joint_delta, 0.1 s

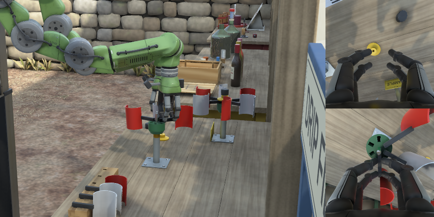R joints -23 30 27 43 136 124 39, 589 19 169, 0 -1 -100, -51 86 0, 4, tips 18 -10 146, 18 10 146, -18 10 146, -18 -11 146. L joints 13 10 15 81 129 135 9, 510 294 111, 0 0 -100, 30 95 0, 37, tips 19 27 147, 18 -26 147, -18 -26 147, -18 26 146. Torso joints 826. Base. Camera 929 -1780 718, -19 94 -27, 98 20 1

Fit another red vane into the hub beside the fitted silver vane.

R500500500501500499500496t500503499i500495498m500494498r500505498 L500500500500500500500501t500500500i500500500m500499500r500500500 B500500500
